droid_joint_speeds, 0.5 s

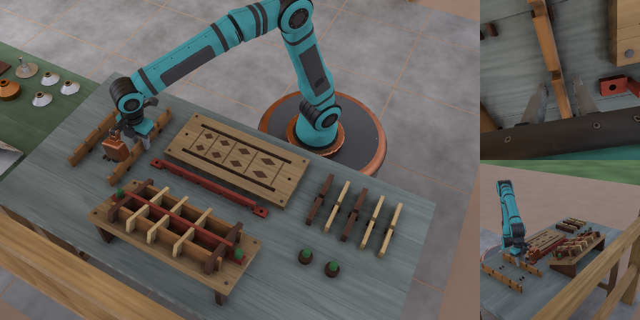R joints 17 16 91 0 73 -34, 776 -221 36, 0 0 -100, -29 96 0, 37. Camera 1168 652 1175, -41 -42 -81, -71 70 0

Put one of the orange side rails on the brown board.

[0.00, 0.01, 0.00, 0.00, 0.00, 0.00, 1.00]
